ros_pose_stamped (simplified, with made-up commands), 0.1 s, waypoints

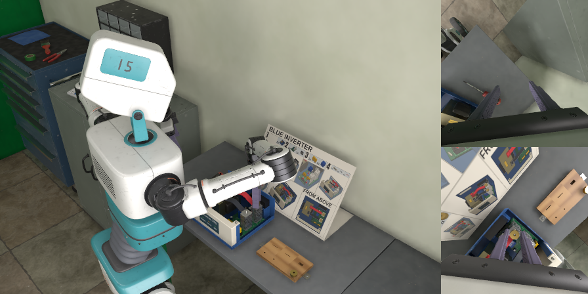R 449 -90 114, 0 0 -100, -73 -69 0, 31. L 358 354 177, 32 12 -94, 39 89 24, 80. Base. Camera -339 -1123 1285, 43 69 -58, 84 -55 -4
right_pose: {position: {x: 0.4494, y: -0.0897, z: 0.1141}, orientation: {x: 0.918, y: -0.396, z: 0.000, w: 0.001}}
right_gripper: {position: 0.0310}
left_pose: {position: {x: 0.3584, y: 0.3541, z: 0.1775}, orientation: {x: 0.215, y: 0.961, z: 0.093, w: 0.144}}
left_gripper: {position: 0.0804}
base: {forward: 0.0000, left: 0.0000, turn_left: 0.000}

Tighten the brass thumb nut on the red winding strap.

right_pose: {position: {x: 0.4493, y: -0.0900, z: 0.1143}, orientation: {x: 0.997, y: 0.073, z: 0.000, w: 0.002}}
left_pose: {position: {x: 0.3589, y: 0.3534, z: 0.1775}, orientation: {x: 0.217, y: 0.961, z: 0.092, w: 0.143}}
base: {forward: -0.0002, left: 0.0000, turn_left: 0.000}
